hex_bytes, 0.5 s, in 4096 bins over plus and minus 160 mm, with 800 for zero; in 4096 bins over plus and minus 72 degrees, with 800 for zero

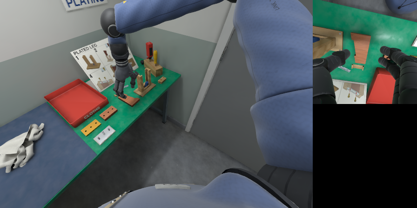R -174 492 533, -4 100 3, -50 0 -87, 72, tips 0 -48 176, 15 46 178, -15 47 178. Base. Camera 619, 0 76 65, 100 0 0

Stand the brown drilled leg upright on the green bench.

8287B489F7F182C875866800800800800800800800800800800800800
